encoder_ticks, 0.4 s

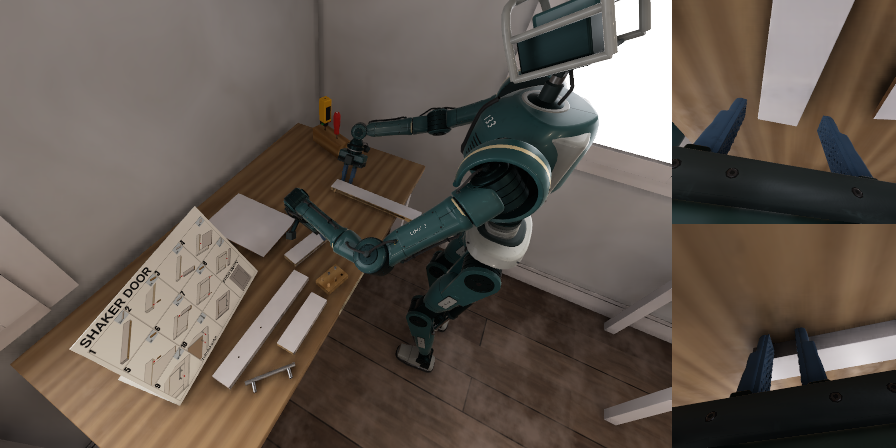R joints 50 12 -53 45 69 -70 -73, 564 -88 818, -1 42 -91, -100 -1 0, 24. L joints 43 36 -45 69 72 -85 -85, 508 248 862, -7 -33 -94, 97 -23 1, 75. Torso joints 491. Base. Camera 106 840 1719, 31 -58 -75, -87 -50 2
2620,2187,1447,2555,2834,1247,1216,24,2533,2460,1532,2838,2866,1083,1075,75,491,0,0,2048

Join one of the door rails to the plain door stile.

2619,2187,1447,2555,2834,1247,1216,24,2515,2430,1523,2773,2849,1130,1040,71,491,0,0,2048
